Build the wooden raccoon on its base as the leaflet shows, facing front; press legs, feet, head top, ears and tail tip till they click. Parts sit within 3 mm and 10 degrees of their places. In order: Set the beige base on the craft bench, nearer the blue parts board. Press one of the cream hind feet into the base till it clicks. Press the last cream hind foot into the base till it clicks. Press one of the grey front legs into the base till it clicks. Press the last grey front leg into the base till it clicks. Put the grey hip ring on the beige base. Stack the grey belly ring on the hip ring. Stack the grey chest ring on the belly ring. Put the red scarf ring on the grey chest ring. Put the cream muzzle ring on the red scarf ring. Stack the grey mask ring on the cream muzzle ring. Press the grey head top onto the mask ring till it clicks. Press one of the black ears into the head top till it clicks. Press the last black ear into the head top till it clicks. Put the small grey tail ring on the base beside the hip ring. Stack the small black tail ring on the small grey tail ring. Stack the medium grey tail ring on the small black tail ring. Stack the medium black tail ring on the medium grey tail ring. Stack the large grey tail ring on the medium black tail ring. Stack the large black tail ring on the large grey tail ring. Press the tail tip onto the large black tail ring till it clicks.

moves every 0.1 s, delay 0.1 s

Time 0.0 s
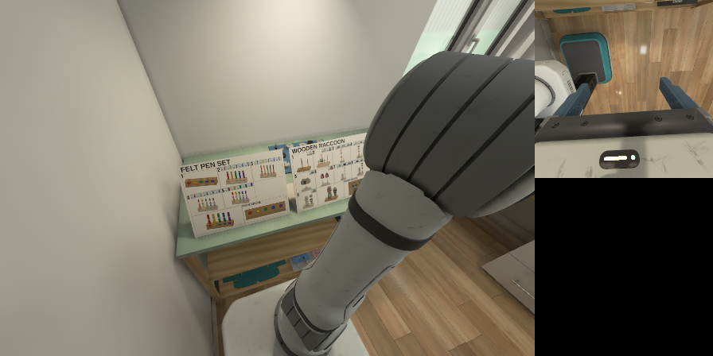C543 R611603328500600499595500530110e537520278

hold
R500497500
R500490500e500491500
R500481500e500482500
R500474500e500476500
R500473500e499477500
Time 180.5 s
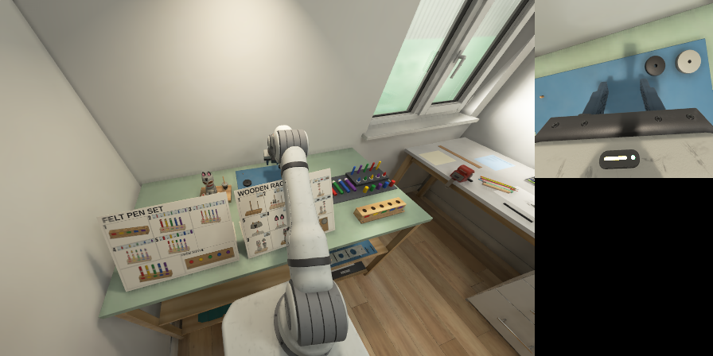C543 R515675468496591542599499511050e520576361

R534516522507488501500
R518520511504493501500
R505515503
hold
hold
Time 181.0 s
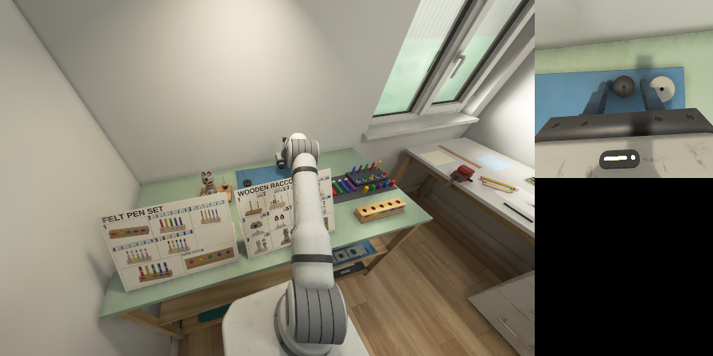C543 R527683475488587548597499525050e531587366

hold
hold
R500505501
R500511501
R500515500
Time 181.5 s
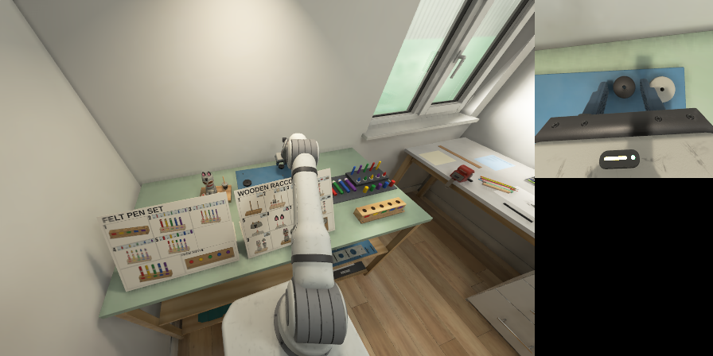C543 R527684476488587548597499525050e530587366

R500513500
R500508500
hold
hold
R500499499500500500480
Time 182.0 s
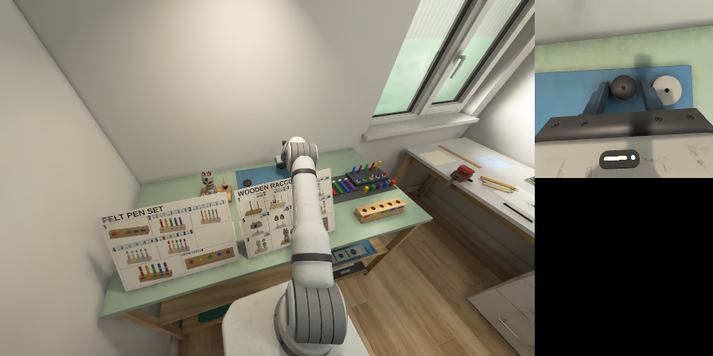C543 R527688476488587548597499525050e530591367

hold
R500500500
hold
hold
hold
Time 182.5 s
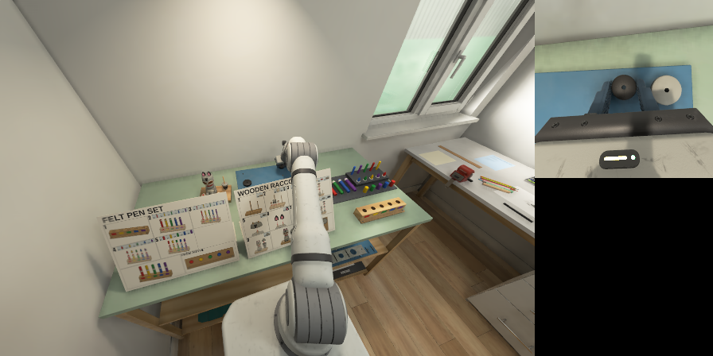C543 R527688476488587548597499525039e530591367

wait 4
R500501499
hold
hold
R500501500
hold
hold
R499490500
R496478498500499500500
R481469489500494500500
R464469477500489500500
R449473468500484499500
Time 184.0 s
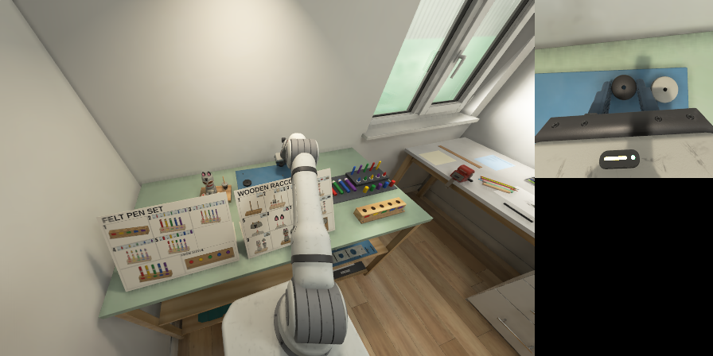C543 R522680473486587547595499530039e528581363

R443477464500482500500
R441480463500481500500
R440480463500481500500
R439480462499480500500
R439480462499480501500
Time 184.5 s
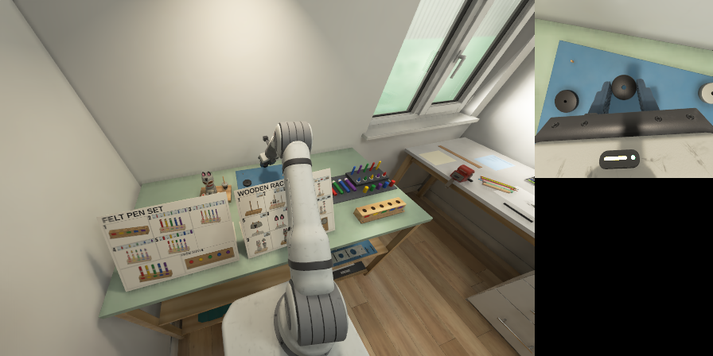C543 R497670457474587542584498554039e519567356

R440481462499480501500
R439480462500480500500
R439480462500480500500
R440480462500481500500
R442483463499481501500
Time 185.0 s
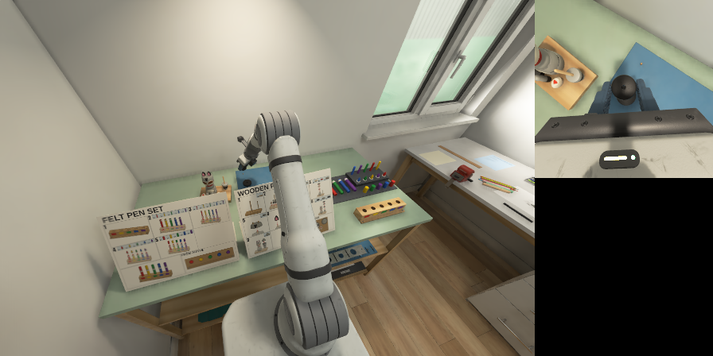C543 R464659437461587530558499581039e506555344

R446486466500483501500
R462500476500488500500
R479513487500493500500
R493515496
hold
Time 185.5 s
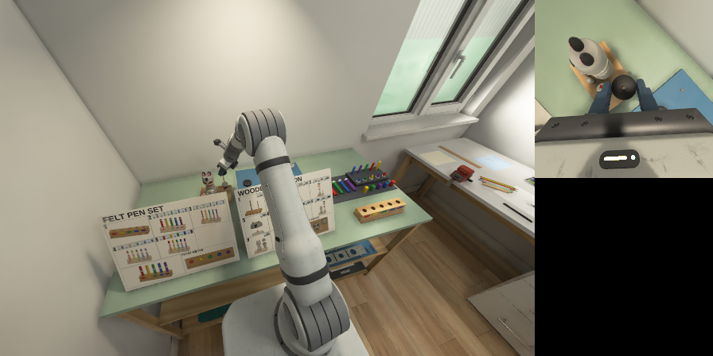C543 R445658425455587521540499592039e499554341

hold
hold
hold
hold
R500500499
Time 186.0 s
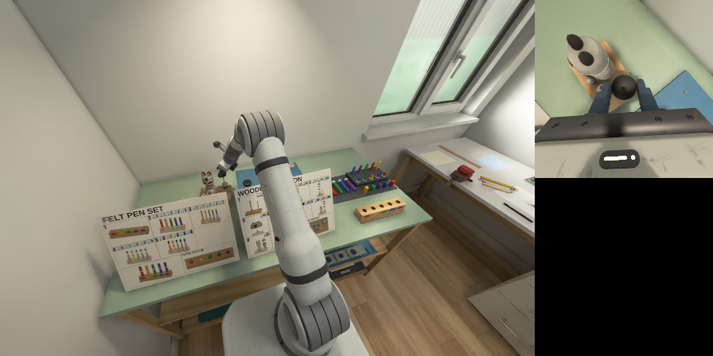C543 R444659424455587520539499592039e499555342

R500502499
R500505500
R500506500
R500506500
R500505499
R500505499
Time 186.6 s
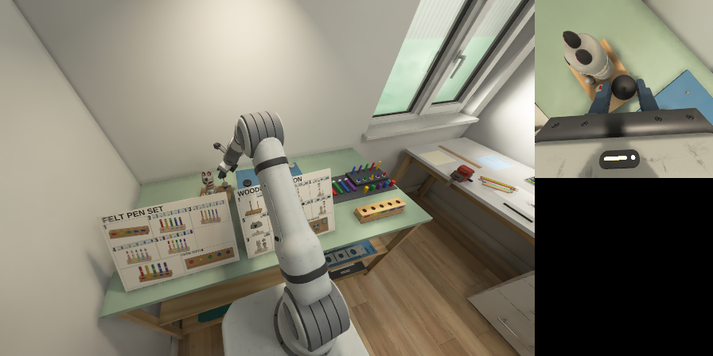C543 R444661424455587520539499592039e498556343

hold
hold
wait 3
R500499501
R500498501
hold
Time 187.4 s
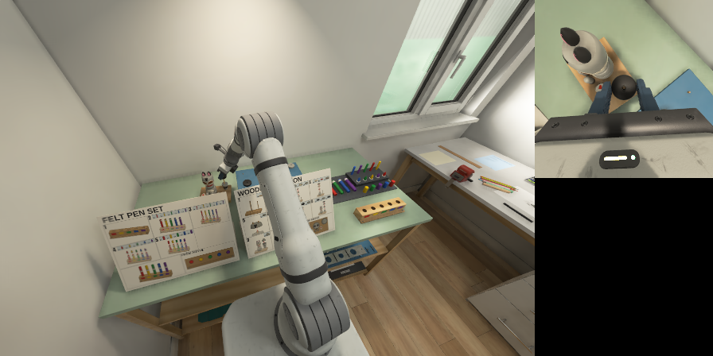C543 R444663424455587520539499592039e498556343

hold
hold
R500507501
R500515501
R500525501
R500528501
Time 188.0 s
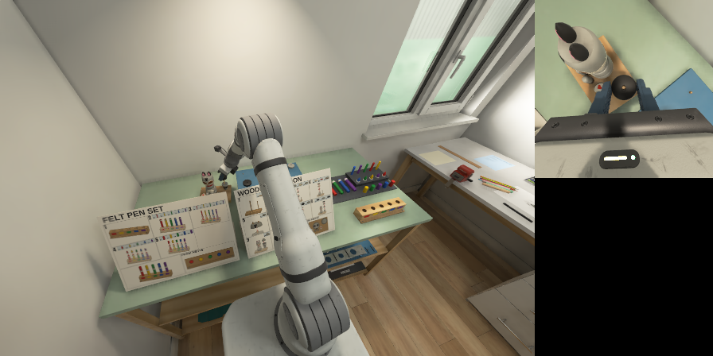C543 R444667424455587520539499592039e497559345

R500524501
R500516500500500500510
R500507500500500500508
hold
hold
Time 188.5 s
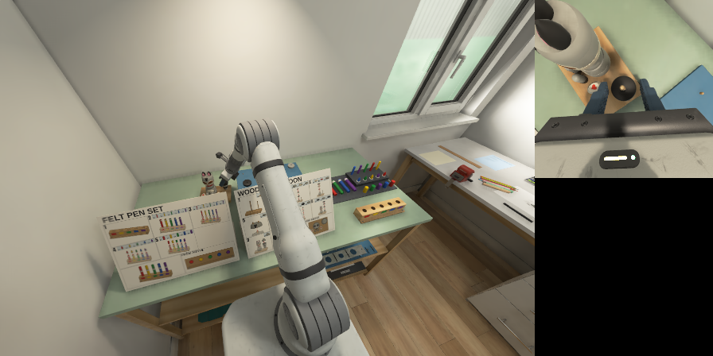C543 R444674424455587520539499592047e496562347

hold
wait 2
R501489500
R503477501500501500500
R510463505500503500500
R519458510500506500500
